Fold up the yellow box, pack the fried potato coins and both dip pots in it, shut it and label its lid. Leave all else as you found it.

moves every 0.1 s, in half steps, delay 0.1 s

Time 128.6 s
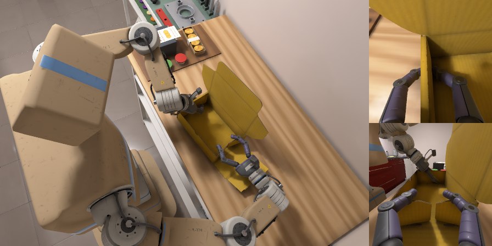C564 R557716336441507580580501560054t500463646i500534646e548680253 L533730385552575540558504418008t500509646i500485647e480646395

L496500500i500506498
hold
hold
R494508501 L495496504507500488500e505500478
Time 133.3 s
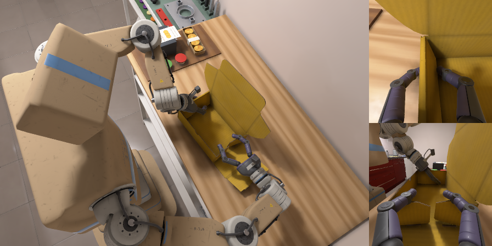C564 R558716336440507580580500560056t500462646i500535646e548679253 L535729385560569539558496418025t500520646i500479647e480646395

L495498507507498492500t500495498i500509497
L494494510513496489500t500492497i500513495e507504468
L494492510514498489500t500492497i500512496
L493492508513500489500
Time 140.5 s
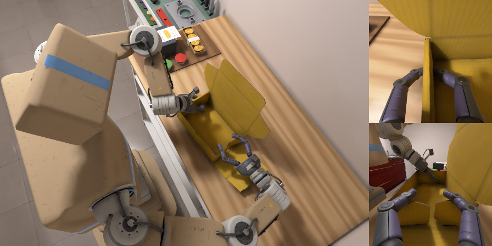C564 R557716336440507580580500560056t500463646i500535646e548680253 L534728386561565545559501420008t500511644i500487646e481645389

L498500505
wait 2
L496508506t500496498i500512495
L496516506t500497499i500510496
L496522506t500498500i500509497
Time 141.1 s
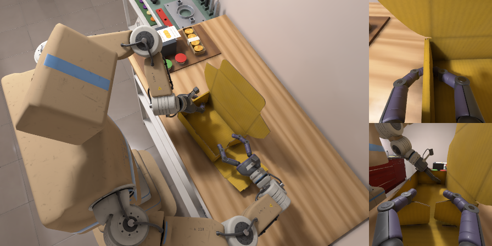C564 R557716336440507580580500560056t500463646i500535646e548680253 L534728386561565546560501420008t500511644i500487646e481645389

L497528508t500499500i500507498e504538500
L497532508
L497536508t500500499i500506498
hold
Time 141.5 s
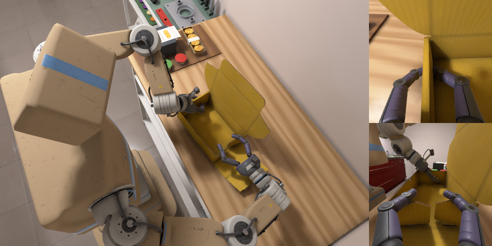C564 R557716336440507580580500560056t500463646i500535646e548679254 L534729386560567544559501419009t500511645i500486647e481646391

R499498503 L499500503500500500500t500501500i500506498
L499498503t500500501
L502498504506500490500
Lt500498500
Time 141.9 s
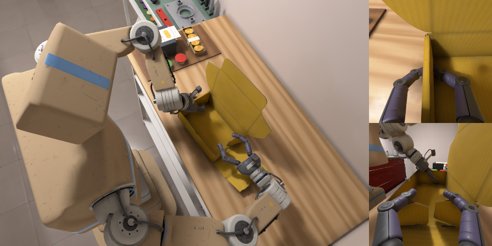C564 R558715337440507580580500560055t500463646i500535646e548679254 L534730386556571543560501420010t500513645i500487646e480645393

Lt500498499
hold
Li500505498
R496504500 L498500501499502498500t500492496i500516493
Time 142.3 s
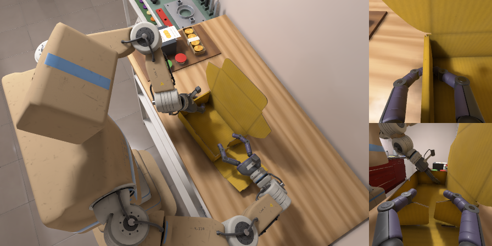C564 R558715336440507580580500560056t500463646i500535646e548679253 L534729386557569543559501420009t500512645i500486646e481646392

R496508500 L500498504495502504500t500482491i500530484e497494512
R494510501 L502498504495502504500t500475485i500540473e497490508
R496514500
L501496502492502497500t500477486i500538474
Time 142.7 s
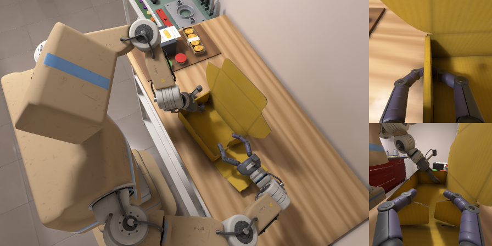C564 R557716336440507580580500560056t500463646i500535646e548679254 L534730387555573541559501419003t500508643i500489645e480644393

R496514500 L499496503481502494500
R496514500 L499494503474502488500i500538475
L497494504474500484500
L499494503486500489500
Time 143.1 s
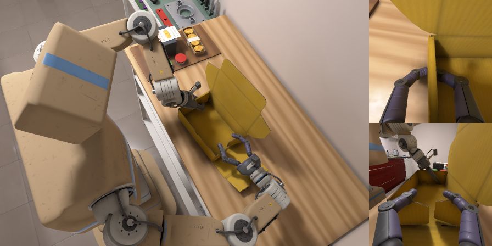C564 R558716336440507580580500560054t500464646i500534646e547679254 L534729387559574532558488419003t500509643i500489645e478643400

L500496500504500505500e504492485
L501496497517500512500e513488454
L500496496520500514500
L501496497514500511500
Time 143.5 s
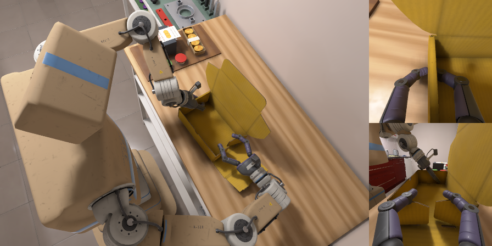C564 R558716336440507580580500560053t500464646i500534646e548679254 L534729387557574535558493419003t500509644i500490645e478642400

L499496498
hold
hold
L500496500508502494500t500478487i500535478
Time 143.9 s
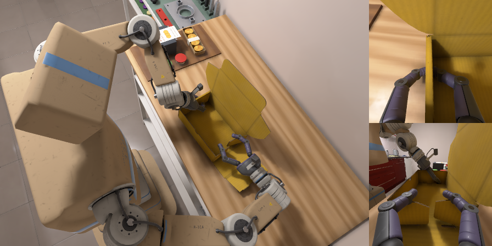C564 R558716336440507580580500560053t500464646i500534646e548679254 L534729387554575538559499419003t500509643i500490645e479642395

L502494504514504487500t500484491i500527485
L501492502516504483500t500490495i500519491
L499492503514502484500t500493497i500514494
L498492501512500488500t500495498i500511496
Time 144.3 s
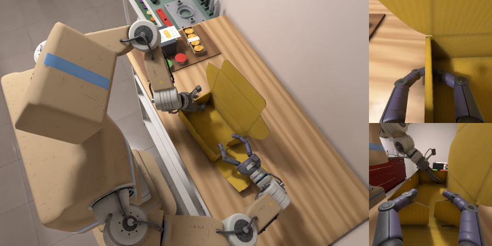C564 R558716336440507580580500560052t500465646i500533646e548679254 L535729387560568542557501418004t500509644i500489646e480643392

Lt500496498i500508497
Lt500497499i500506498
Li500505498
Lt500498500i500504499
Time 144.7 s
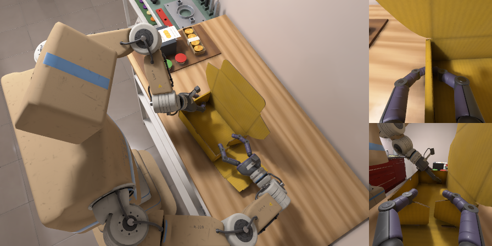C564 R558716336440507580580500560052t500465646i500533646e548679254 L535728387562565544557502418006t500511644i500489646e481644389

Lt500498499i500503499
R495512498 Li500503499
L496500502504500498500t500499500i500501500
L495500504t500501500i500499500e504514498
L495502504505500497500t500501500e503514496
L495502504504500498500e503510496
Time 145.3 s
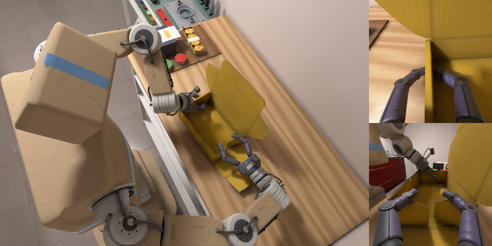C564 R558716336440507580580500560051t500465646i500533646e548679254 L535728387562564545557503418007t500512645i500488647e481644389

L496502502e503510496
L496502502
hold
hold
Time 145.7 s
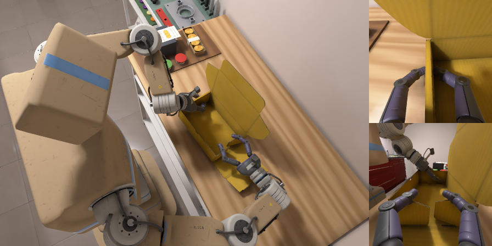C564 R558716336440507580580500560051t500465645i500533646e548680254 L535728387562564545557503418009t500513645i500487647e481645390

hold
Lt500499499
L498502501
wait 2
L496508502
L496514502t500498500
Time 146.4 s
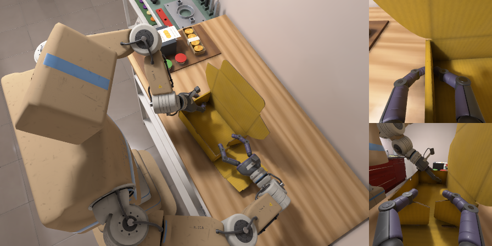C564 R558716336440507580580500560051t500465645i500533646e548680254 L535728387562564545556503418009t500513644i500487647e481645390

L496520502
L497524504
L497528504
L498530505
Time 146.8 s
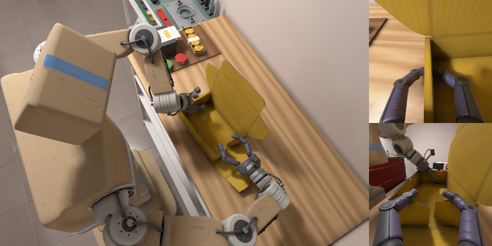C564 R557716336440507580580500560051t500466645i500533646e548680254 L535729387561566544556503417008t500512645i500487647e481645391

L498528505
Lt500501500
Li500501499
Lt500501500
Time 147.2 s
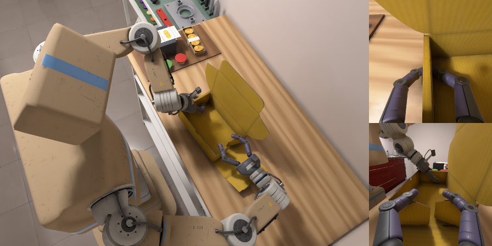C564 R557716336440507580580500560050t500466645i500533646e548680255 L535730386559568542556503417009t500512645i500486647e481645392

hold
L497522508t500498501i500501500
L499510507507498483500i500499500
R496508497 L501500506504498480500t500498501
R499492489500504500500 L503498505t500496501
R505472478500508500500
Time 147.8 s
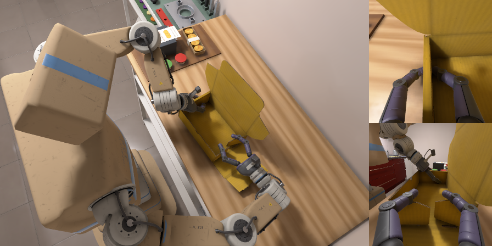C564 R558716336440507580580500560050t500466645i500533646e548680254 L535729387561567541556500417009t500511646i500485647e480645393

R521460456 Lt500499500
R533458444502502495500t500501500i500495500 Lt500497498i500507498
R528460453508494471500t500505500i500489499 Lt500493496i500513495
R519462466516488446500t500510500i500490500 Lt500490494i500517493
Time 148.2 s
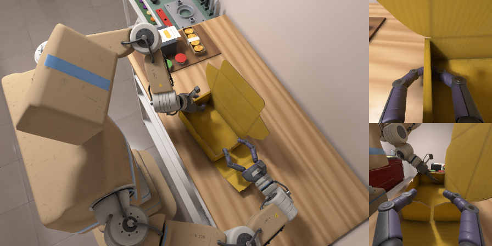C564 R561711330443507582582500557054t500464646i500534646e548676246 L536729387563565543556499417008t500509647i500484647e481645391

R515468472518484431500t500511501i500496501 Li500515494
R516474470519484429500t500504500i500497501 L497506504t500490496i500515494
R519480466519484429500t500504500 Lt500490496
R521486465519482429500t500504499i500493499
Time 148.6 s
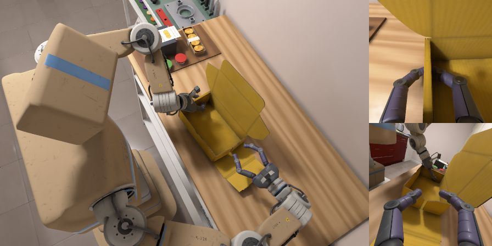C564 R567704321443523578567459562035t500474646i500526647e549664242 L536729387563565543557499418005t500508645i500487646e481645391

R523492464518478431500t500503500i500498500
R523494464516472432500t500504499i500494498
R523496464513468436500t500499500i500501500
R523498464513464436500
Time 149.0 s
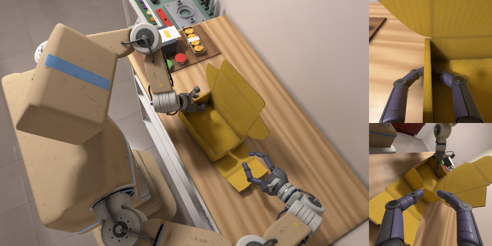C564 R572703313447541574528426561027t500477646i500521646e549653239 L536729387563565543557499418005t500508646i500487646e481645391

R521502465513464436500i500503501
R521504465512462434500
R519508466511460437500
R518512469511456441500
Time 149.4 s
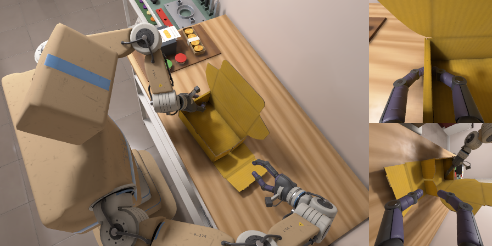C564 R578704306452558566477419554029t500476646i500522646e548645241 L536729387563565543557499418005t500508646i500487646e481645391

R517520472510452444500
R515524477507450445500
R511528481505448446500
R506532486505448446500
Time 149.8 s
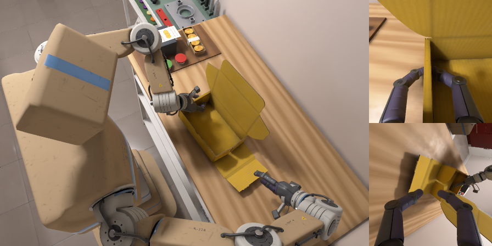C564 R582709299458571556431435532030t500476646i500523646e548641245 L536729387563565543557499418005t500508646i500487646e481645391

R503536488505444446500
R501536493502444450500
R500536496500440453500
R499536498497436457500
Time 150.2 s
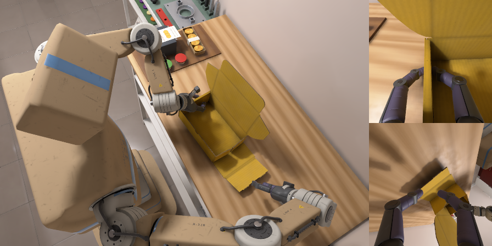C564 R584717296467583545407464499030t500476646i500523646e548639248 L536729387563565543557499418005t500508646i500487646e481645391

R497534499495436462500
R498536501495434462500
R496534502496434460500e503506514
R495530503495438462500e503506501
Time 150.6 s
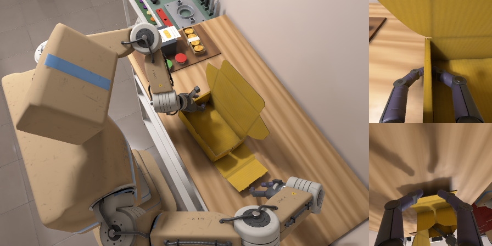C564 R585725295475592529411490456030t500476646i500523646e548638253 L536729387563565543557499418004t500508646i500487646e481645391

R494516501498462477500
R496506500
R498498501501498497500
hold
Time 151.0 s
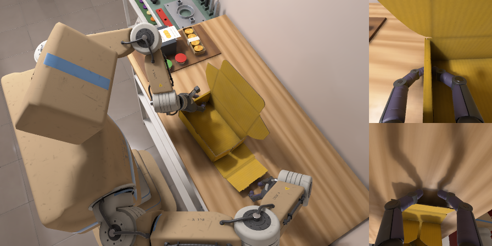C564 R585730295485596522426504432030t500476646i500523646e548639253 L536729387563565543557499418004t500508646i500487646e481645391

hold
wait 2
R494496505
R492496511
R489494514e503510510
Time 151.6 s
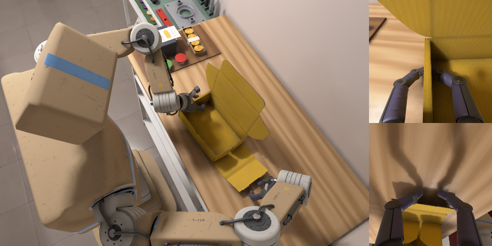C564 R584730296485596522426504432030t500476646i500523646e548639252 L536729387563565543557499418004t500508646i500487646e481645391

R489492514e503512510
R490484512501498502500e503508505
R490476512504496503500e501502506
R488464512506494504500e500498500
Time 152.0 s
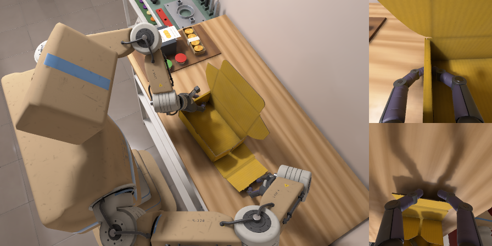C564 R583728299484596523427504432030t500476646i500523646e549639253 L536729387563565543557499418004t500508646i500487646e481645391

R486456513508492503500e499498498
R486450518512486503500t500500501e499496498
R486448520517480503500e499496498
R484452526522474496500e497492488
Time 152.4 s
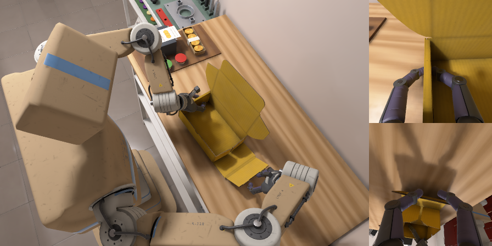C564 R581719302481594528432508427030t500476646i500523646e548638252 L536729387563565543557499418004t500508646i500487646e481645391

R483456528525472488500t500501500
R480462532526472481500
R477466536528474475500t500499500i500501500
R475472541526476467500
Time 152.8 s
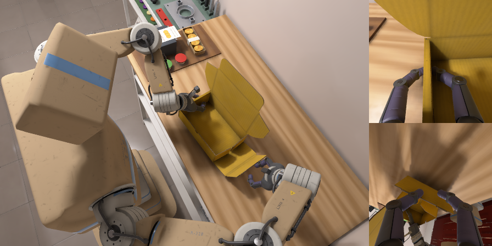C564 R578711308483590540449527418029t500477646i500523646e547636245 L536729387563565543556499417004t500508646i500487646e481645392

R475476544525476461500t500496500i500504500
R475480548524476457500t500495500i500503500
R475482550521476452500t500492500i500505500
R476488552517474447500t500492500
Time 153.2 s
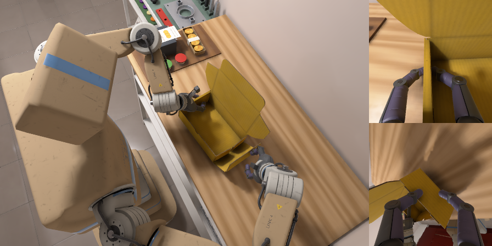C564 R574707316497585552471549418033t500476646i500525646e545638234 L536729387563565543557499417004t500508646i500487646e481645392

R476492552510474444500t500491500i500504500
R478494551503474443500t500493500i500503500
R482494549496474442500t500493500i500504500e506486530
R485494543489474445500t500495500e508478543
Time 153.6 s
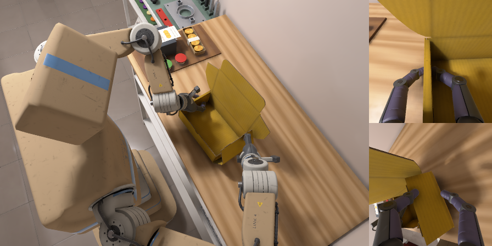C564 R570705327521577560512559420047t500466646i500530647e544639232 L536729387563565543557499418004t500508646i500487646e481645391

R489494537484476450500e507476550
R489496532483480457500t500498501
R487502529484484463500t500499501
R488504530484484468500t500501501
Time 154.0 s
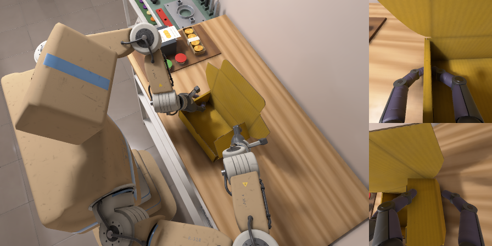C564 R569705334537574557543541420053t500462646i500532647e545634242 L536729387563565543557499418004t500508646i500487646e481645391

R486506531484486472500t500502500
R491504518489492483500t500503500
R493500508494496492500t500502500
Rt500501500
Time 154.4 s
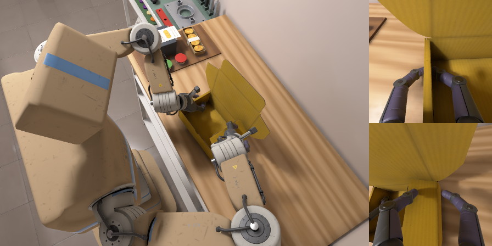C564 R567706339544572554555526421050t500465646i500532647e546631252 L536729387563565543557499418004t500508646i500487646e481645391

hold
R499500503t500501500
R501516506503502501500t500502500
R502532508506502499500
R501542506506502499500
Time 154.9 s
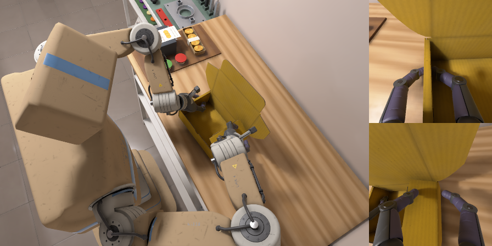C564 R568707340544572554555526421049t500467646i500532647e546632253 L536729387563565543557499418004t500508646i500487646e481645391

R497540504504502498500i500499500
R495536503499500494500t500505499i500494499 Lt500491496i500516493
R495534503496500491500t500510498i500487497
R496530502490500489500t500519495i500474492
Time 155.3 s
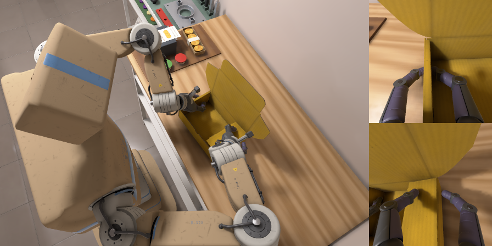C564 R568715341546569556555528421047t500467646i500531646e548639254 L536729387563565543557499418004t500508646i500487646e481645391

R498528501486502489500t500520494i500473491e498498546
R496524500486500489500t500515495i500480493
R495524503487500491500t500509498i500484496
R493526504487500491500t500501501i500492499
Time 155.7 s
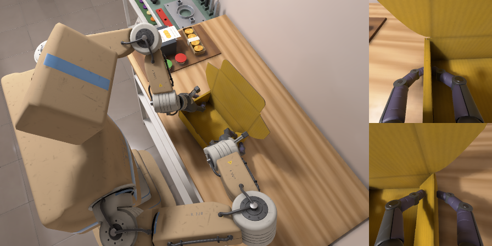C564 R569721340552569550556517419017t500483642i500517642e548639262 L536729387563565543557499418004t500508646i500487646e481645391

R493526504487500491500t500495503i500497501
R495526503487500491500t500495502i500499501
R496522502488500493500i500499501
R496516502490500494500t500503499i500499499
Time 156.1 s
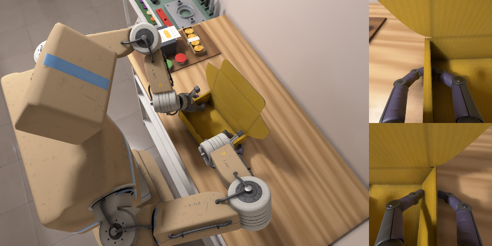C564 R568725340556570544557506418024t500479645i500519645e548641270 L536729387563565543557499418004t500508646i500487646e481645391

R497510499493500495500
R500506496
R503504492496500502500t500501500i500496500
R505506491492502506500t500513496i500480494
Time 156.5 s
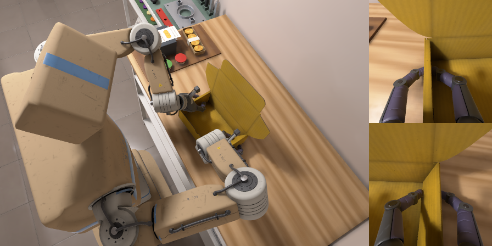C564 R568728340559570541557500418026t500478644i500520644e547642274 L536729387563565543557499418004t500508646i500487646e481645391

R505510491487502511500t500524490i500467484
R502508495491500509500t500528487i500465480
R498504496495500504500t500524489i500470484
Rt500517493i500479491
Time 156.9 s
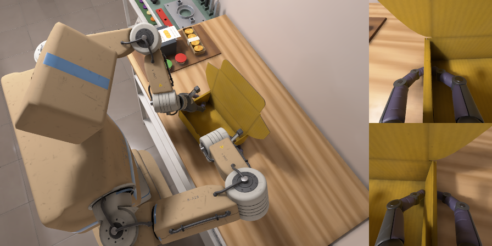C564 R569729339556574537557498418012t500483643i500512642e547641274 L536729387563565543557499418004t500508646i500487646e481645391

Rt500517493i500479491
Rt500522489i500472485
R496500500502500504500t500523488i500470483
R499500498507500510500t500524487i500468481
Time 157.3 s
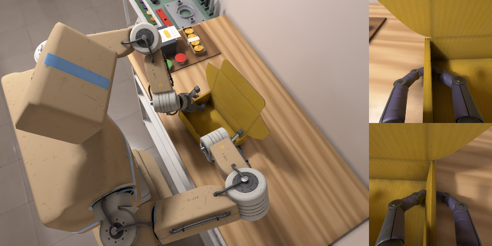C564 R569729339555575536557498418008t500485643i500510642e547641274 L536729387563565543557499418004t500508646i500487646e481645391

R498500496515500517500i500469482
R498500496521500521500
R498500496520500519500
R496498500505500506500t500525487i500472484
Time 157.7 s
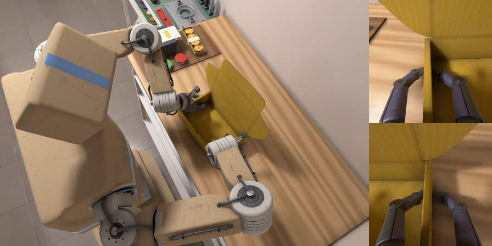C564 R570729338549576541557508418006t500486644i500508641e549643265 L536729387563565543557499418004t500508646i500487646e481645391

R495498503489500492500
R494498505480500486500
R494498505480500487500
R495498503488500493500
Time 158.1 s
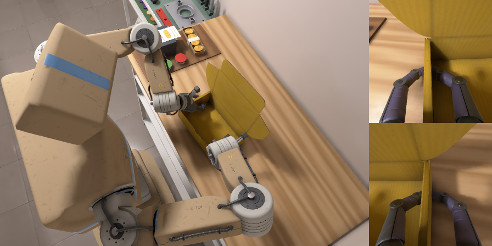C564 R570730338550577540557506418002t500488643i500507641e548642268 L536729387563565543557499418004t500508646i500487646e481645391

hold
hold
R494496501504500489500t500520489i500475487
R494492501507500479500t500515493i500482493
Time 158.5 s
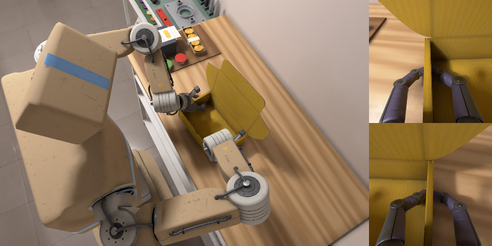C564 R570730338552577536557500418003t500488643i500507641e547641272 L536729387563565543557499418004t500508646i500487646e481645391

R493490504508500476500t500509496i500491497
R493488504506500479500t500506497i500495499
R495490503505500487500t500504498i500498499
Rt500501499i500499500
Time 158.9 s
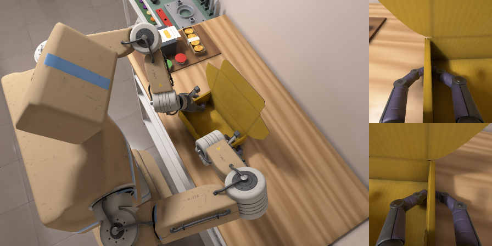C564 R569728338562568539557495418005t500488644i500509644e547643275 L536729387563565543557499418004t500508646i500487646e481645391

Rt500502500i500497500
Rt500500501i500500501
Rt500500501
Rt500501500i500498500
